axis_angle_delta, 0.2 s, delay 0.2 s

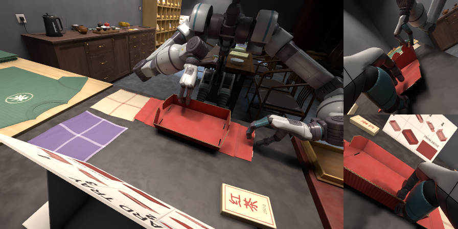R 615 -71 903, -1 0 -100, 100 -3 -1, 0, tips 20 44 152, 31 61 154, 3 61 154. L 683 261 863, 3 -50 -86, -6 86 -50, 37, tips 21 -29 153, 30 -87 155, 6 -86 155. Base. Camera 1273 85 1271, -78 -27 -56, -38 92 10

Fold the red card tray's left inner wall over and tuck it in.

right position: 0.2 1.4 -0.4; rotation: -0.94 0.22 -0.27 0.2; thumb: 0.6 3.0 -1.2; index: -0.3 -1.7 -0.8; middle: 0.4 -1.3 -0.8
left position: -0.2 -0.2 0.0; gripper: 3.7; thumb: 0.0 0.0 0.0; index: 0.0 0.0 0.0; middle: 0.0 0.0 0.0
